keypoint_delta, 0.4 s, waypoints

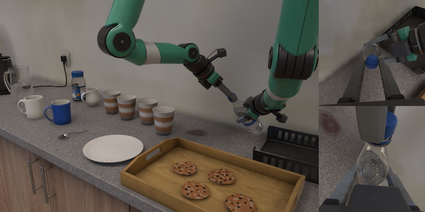R 325 359 978, -5 51 86, 60 -67 43, 58. L 256 276 943, 70 65 30, 30 11 -95, 30. Base. Camera 472, 0 32 95, 100 0 0

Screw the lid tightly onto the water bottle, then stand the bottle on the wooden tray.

R500499500502496503496502499 L511491502457536506506502488 B500500500
